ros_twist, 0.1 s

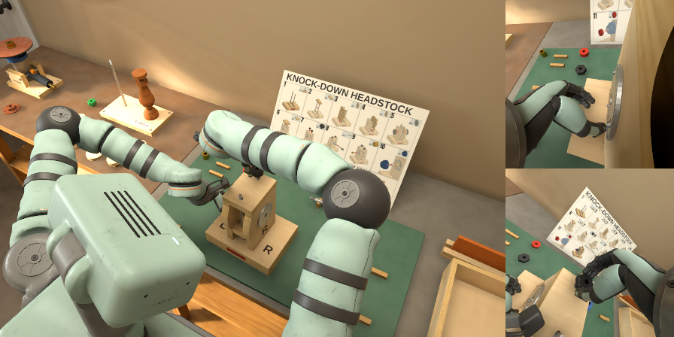R 498 51 255, -1 -2 -100, 97 -24 -1, 26, tips 13 19 105, 20 57 105, 5 58 105. L 460 118 74, -4 -57 -82, -75 -52 40, 39, tips 13 -13 104, 20 -65 105, 5 -65 105. Base. Camera -18 -257 908, 58 36 -74, 50 -87 -3

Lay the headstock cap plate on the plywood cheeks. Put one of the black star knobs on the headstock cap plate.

right_twist: {linear: {x: 0.004, y: 0.001, z: -0.008}, angular: {x: 0.00, y: 0.00, z: 0.00}}
right_gripper: {position: 0.010}
right_thumb: {thumb_x: 0.000, thumb_y: 0.000, thumb_z: 0.000}
right_index: {index_x: 0.000, index_y: 0.000, index_z: 0.000}
right_middle: {middle_x: 0.000, middle_y: 0.000, middle_z: 0.000}
left_twist: {linear: {x: 0.000, y: 0.000, z: 0.000}, angular: {x: 0.00, y: 0.00, z: 0.00}}
left_gripper: {position: 0.058}
left_thumb: {thumb_x: 0.000, thumb_y: 0.000, thumb_z: 0.000}
left_index: {index_x: 0.000, index_y: 0.000, index_z: 0.000}
left_middle: {middle_x: 0.000, middle_y: 0.000, middle_z: 0.000}
cmd_vel: {linear: {x: 0.000, y: 0.000}, angular: {z: 0.00}}
